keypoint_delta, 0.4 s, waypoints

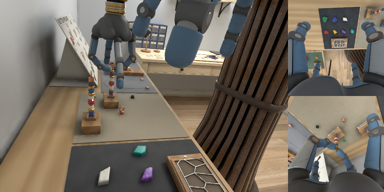R -85 194 589, 0 100 0, -94 0 -33, 10, tips 0 -14 162, 122 0 174, 0 15 162, -120 0 174. L 90 27 222, -12 99 -3, -83 -8 55, 195, tips 0 110 179, 110 0 179, 0 -110 179, -110 0 179. Camera 319, 5 42 91, 99 -12 0

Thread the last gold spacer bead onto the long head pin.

R500500500507499502493499498t500495500i505500497m500505500r494500497 L500500500
